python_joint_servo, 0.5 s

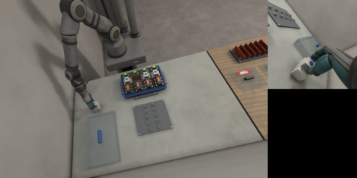R joints 47 24 2 121 82 35 -127, 428 -207 73, 13 2 -99, 97 18 14, 23, tips 13 21 104, 17 56 105, 3 57 105. Torso joints 536. Base. Camera 781 102 773, -48 -6 -87, 19 97 -17
arm.servo_j([0.825, 0.425, 0.039, 2.111, 1.426, 0.614, -2.211])
arm.gripper.move(0.023)
arm.move_thumb(0.013, 0.021, 0.104)
arm.move_index(0.017, 0.056, 0.105)
arm.move_middle(0.003, 0.057, 0.105)
torso.move(0.536)
base.move(0.000, 0.000, 0.000)

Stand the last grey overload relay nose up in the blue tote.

arm.servo_j([0.772, 0.159, 0.000, 2.140, 1.107, 0.777, -1.904])
arm.gripper.move(0.008)
arm.move_thumb(0.014, 0.039, 0.099)
arm.move_index(0.017, 0.045, 0.102)
arm.move_middle(0.003, 0.050, 0.103)
